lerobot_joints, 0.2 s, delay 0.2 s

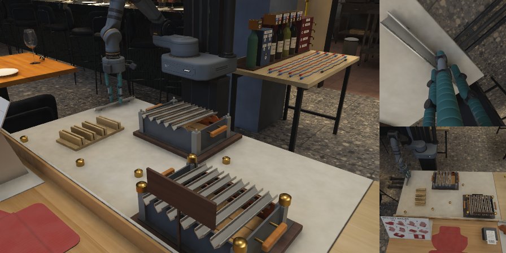R joints 93 -92 36 124 -6 23 -6, 362 -161 29, 0 0 -100, -1 -100 0, 36. Torso joints 723. Base. Camera 1200 1071 544, -67 -61 -41, -67 74 0
{"j1.pos": 92.6, "j2.pos": -91.8, "j3.pos": 36.1, "j4.pos": 124.3, "j5.pos": -5.9, "j6.pos": 22.7, "j7.pos": -5.7, "grip.pos": 28, "t1.pos": 723.4, "forward.pos": 0.0, "left.pos": 0.0, "turn_left.pos": 0.0}

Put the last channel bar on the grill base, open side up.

{"j1.pos": 89.5, "j2.pos": -96.8, "j3.pos": 26.6, "j4.pos": 124.0, "j5.pos": -8.9, "j6.pos": 34.1, "j7.pos": -0.6, "grip.pos": 22, "t1.pos": 723.6, "forward.pos": 0.0, "left.pos": 0.1, "turn_left.pos": 0.0}
